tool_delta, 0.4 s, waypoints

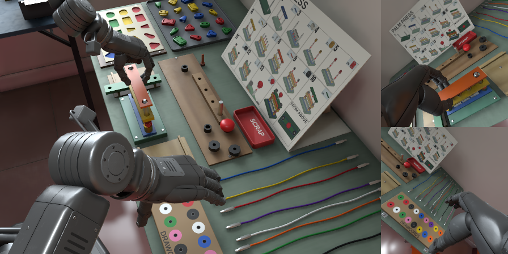R -29 538 323, 0 100 0, 86 0 51, 96, tips 15 -12 123, 21 106 124, 4 106 125, -13 107 122, -28 104 102. L -145 654 755, 3 100 -4, -95 2 -32, 24, tips 15 -26 124, 23 -66 125, 7 -65 125, -10 -42 56, -22 -42 51. Camera 784, -1 74 67, 100 1 0

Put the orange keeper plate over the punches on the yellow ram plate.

R500500500500501501500 L499500511501499500486t503473491i498513496m499514494r501501500l501501500
